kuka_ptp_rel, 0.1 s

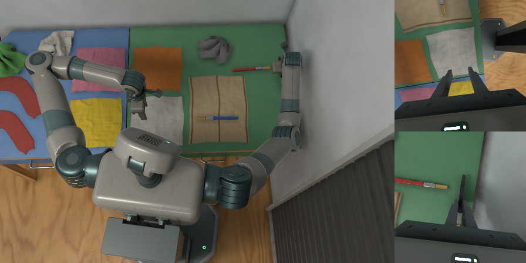R joints 42 31 -20 66 33 -83 -9, 766 -468 862, 32 -6 -94, 19 -97 12, 14. L joints 80 38 -88 137 81 -92 16, 410 137 1013, 0 0 -100, -99 -13 0, 50. Torso joints 806. Base. Camera -131 -153 2357, 34 4 -94, 13 -99 1

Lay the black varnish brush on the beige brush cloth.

R: PTP_REL {A1 -0.24, A2 0.13, A3 0.08, A4 1.56, A5 0.01, A6 -1.09, A7 0.74}
R: GRIP(9.4)
